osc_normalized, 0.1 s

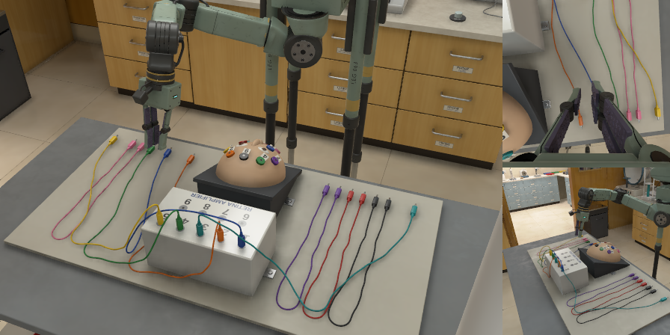R 742 -199 139, 25 -5 -97, -13 -99 2, 18. Base. Camera 1649 409 896, -73 -30 -62, -37 93 -2

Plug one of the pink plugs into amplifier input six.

[-0.081, -0.119, -0.049, 0.008, 0.155, 0.029, 0.69, 0.000, 0.000, 0.000]
